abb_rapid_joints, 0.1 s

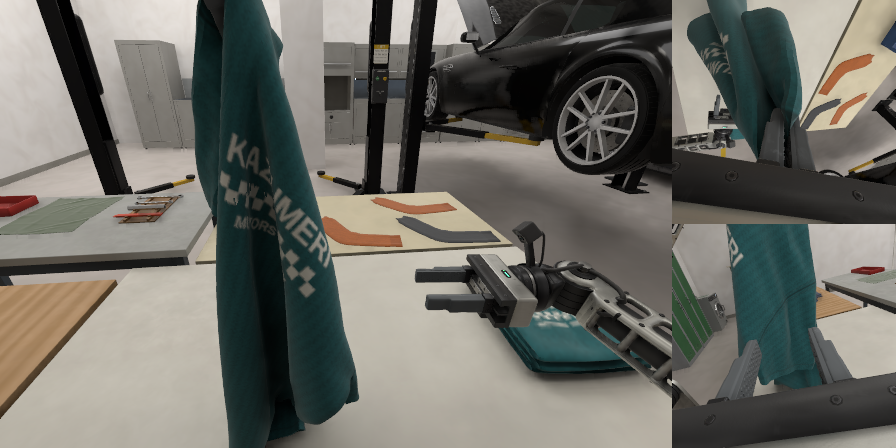R joints 38 49 -34 85 -35 69 -82, 477 -158 1111, 5 100 0, 100 -5 0, 50. L joints 130 17 -75 59 103 -106 143, 484 79 1433, 39 -22 -89, 92 10 38, 3. Torso joints 481. Base. Head -3 26. Camera 132 -5 1386, 90 -5 -44, -5 -100 0
T_ROB_R: MoveAbsJ [38.2,48.9,-34.5,85.2,-35.3,69.4,-81.8], vmax, fine, tool0;
T_ROB_R: g_MoveTo 50.4;
T_ROB_L: MoveAbsJ [130.2,17.4,-75.0,58.6,103.4,-105.7,143.1], vmax, fine, tool0;
T_ROB_L: g_MoveTo 3.2;
Set_torso [481.5];
Set_base [0.0,0.0,0.0];
Set_head [-3.0,26.0];

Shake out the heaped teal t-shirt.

T_ROB_R: MoveAbsJ [38.2,49.0,-34.5,85.3,-35.3,69.4,-81.8], vmax, fine, tool0;
T_ROB_L: MoveAbsJ [130.2,17.5,-74.8,58.6,103.3,-105.8,141.8], vmax, fine, tool0;
T_ROB_L: g_MoveTo 0.0;
Set_base [-0.1,0.0,0.0];
Set_head [-2.9,25.8];
